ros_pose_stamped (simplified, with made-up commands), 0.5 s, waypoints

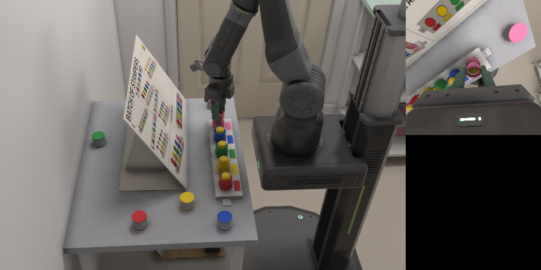R 278 -134 73, 0 0 -100, -49 -87 0, 35. Base. Camera 385 1047 1013, -4 -75 -66, -100 5 0
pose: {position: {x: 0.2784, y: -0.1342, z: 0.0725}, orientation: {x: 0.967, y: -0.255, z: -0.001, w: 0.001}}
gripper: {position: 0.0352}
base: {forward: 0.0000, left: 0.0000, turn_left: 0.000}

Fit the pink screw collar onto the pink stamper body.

pose: {position: {x: 0.2782, y: -0.1344, z: 0.0575}, orientation: {x: 0.957, y: -0.291, z: -0.001, w: 0.001}}
gripper: {position: 0.0291}
base: {forward: -0.0001, left: 0.0002, turn_left: 0.000}
